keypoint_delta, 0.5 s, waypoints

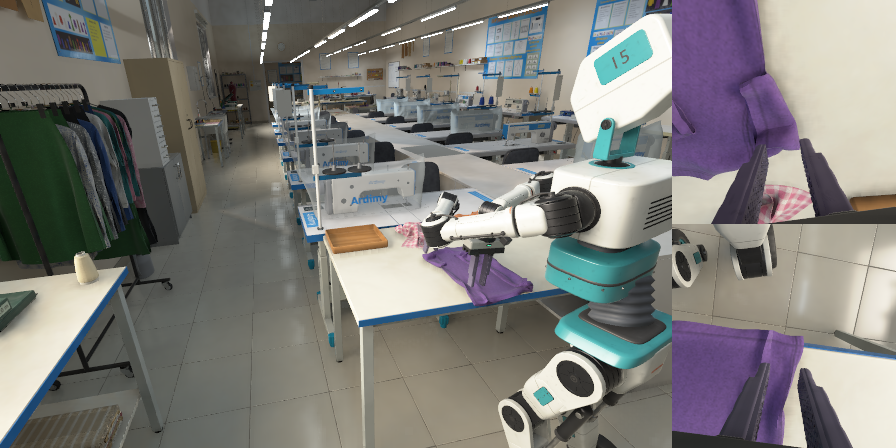R 459 683 1106, -8 100 -2, -98 -9 -20, 33. L 364 681 1380, -11 92 37, -96 0 -29, 37. Base. Camera 743, -2 37 93, 100 5 0

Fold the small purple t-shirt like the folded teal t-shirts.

R483545493520496505519505505 L496533510496500497494500501 B500500500
